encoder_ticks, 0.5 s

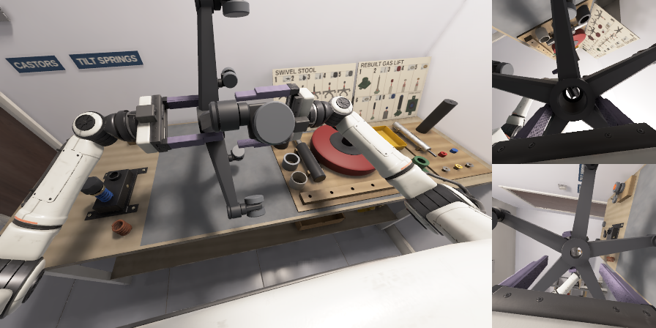R joints 37 42 -29 93 135 -66 18, 481 -76 312, 1 100 0, 0 0 -100, 128. L joints 43 28 -33 91 122 -62 99, 496 -14 327, -1 -100 -1, 96 -1 30, 97. Torso joints 346. Base. Head -12 50. Camera 146 -16 560, 63 -13 -77, -21 -98 0
2465,2522,1713,3102,3581,1296,2255,128,2533,2371,1676,3082,3434,1342,3179,97,346,0,0,2048,1911,2617

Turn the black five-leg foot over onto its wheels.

2446,2631,1810,2927,3689,1059,2171,128,2632,2403,1612,3102,3358,1332,3289,87,346,0,0,2048,1913,2617
